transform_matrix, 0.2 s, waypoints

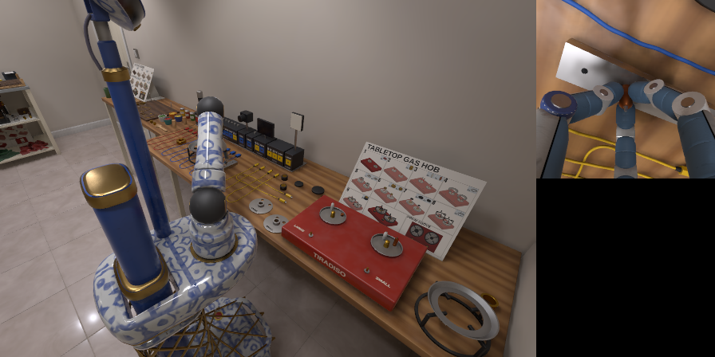R 347 492 36, 1 1 -100, 100 9 1, 7, tips 0 -11 146, 10 6 146, -11 6 146. Base. Camera -168 -584 731, 51 66 -56, 79 -61 1
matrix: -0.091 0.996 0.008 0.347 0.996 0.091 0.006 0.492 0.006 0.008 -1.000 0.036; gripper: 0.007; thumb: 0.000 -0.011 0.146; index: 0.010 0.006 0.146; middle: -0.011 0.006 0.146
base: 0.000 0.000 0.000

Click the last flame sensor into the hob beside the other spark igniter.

matrix: -0.091 0.996 0.008 0.347 0.996 0.091 0.006 0.492 0.005 0.008 -1.000 0.036; gripper: 0.000; thumb: 0.000 -0.003 0.142; index: -0.002 -0.001 0.140; middle: 0.000 0.000 0.140
